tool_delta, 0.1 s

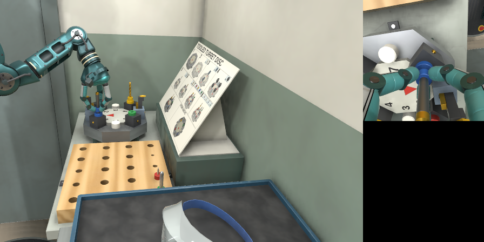R -275 402 953, 2 100 1, -89 1 45, 15, tips 0 -15 152, 14 8 152, -14 8 153. Base. Camera 1387, 3 42 91, 100 -6 0

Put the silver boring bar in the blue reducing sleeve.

R500500505500500500485t500513494i485491491m517491491 B500500500
